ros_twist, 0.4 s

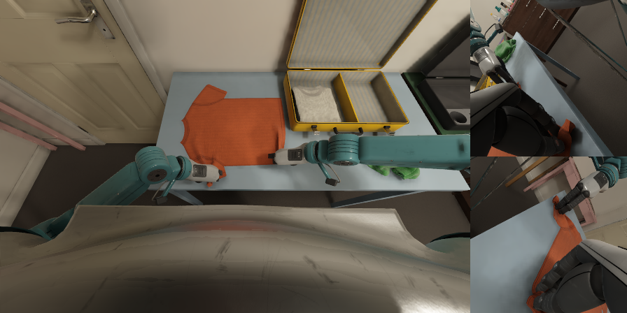R 358 -156 17, 34 5 -94, -2 100 4, 1, tips 14 37 125, 21 54 126, 4 53 126. L 287 88 17, 21 0 -98, -2 100 0, 2, tips 15 -37 126, 21 -55 126, 4 -53 126. Base. Head 1 66. Camera 129 0 553, 41 0 -91, 1 -100 0

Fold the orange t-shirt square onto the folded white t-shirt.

right_twist: {linear: {x: 0.000, y: 0.003, z: 0.000}, angular: {x: 0.00, y: 0.00, z: 0.00}}
right_gripper: {position: 0.000}
right_thumb: {thumb_x: 0.005, thumb_y: 0.035, thumb_z: -0.016}
right_index: {index_x: -0.002, index_y: -0.024, index_z: -0.010}
right_middle: {middle_x: 0.001, middle_y: -0.012, middle_z: -0.006}
left_twist: {linear: {x: 0.000, y: -0.003, z: 0.000}, angular: {x: 0.00, y: 0.00, z: 0.00}}
left_gripper: {position: 0.000}
left_thumb: {thumb_x: 0.003, thumb_y: -0.029, thumb_z: -0.009}
left_index: {index_x: -0.001, index_y: 0.019, index_z: -0.007}
left_middle: {middle_x: 0.001, middle_y: 0.009, middle_z: -0.003}
cmd_vel: {linear: {x: 0.000, y: 0.000}, angular: {z: 0.000}}
head: {pan: 0.00, tilt: 0.00}
